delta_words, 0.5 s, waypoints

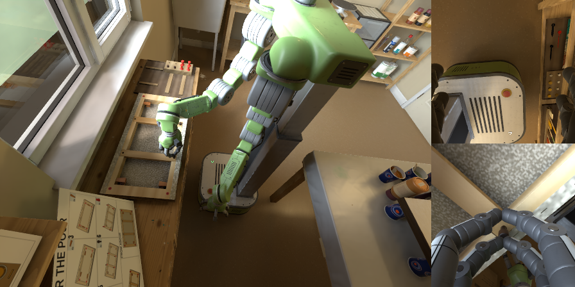R -93 780 475, 0 100 1, 73 0 68, 0, tips 19 -7 147, 18 5 147, -18 6 147, -18 -6 147. L 143 1064 298, 0 100 0, -99 0 16, 126, tips 18 74 147, 18 -74 147, -18 -74 147, -18 74 147. Base. Camera 1636, 12 82 56, 99 -14 0

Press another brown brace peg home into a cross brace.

R down 16 away 1 tipaway 0 open 1t500504499i500493497m500494497r500506497 L right 0 B500500500
